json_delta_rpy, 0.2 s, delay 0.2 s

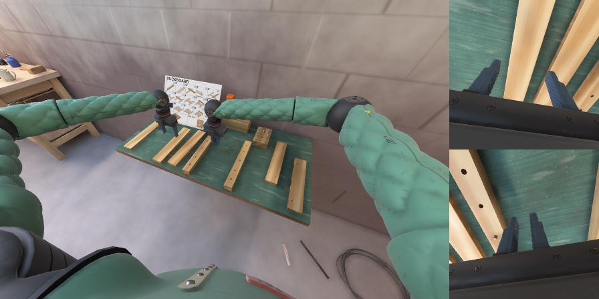R 740 182 72, -1 0 -100, -22 -98 0, 19. L 747 451 93, 0 0 -100, -21 -98 0, 73. Base. Head 11 45. Camera 144 21 648, 68 13 -72, 18 -98 0

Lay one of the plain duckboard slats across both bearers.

{"right": {"position": {"x": 14.0, "y": -42.6, "z": 2.5}}}
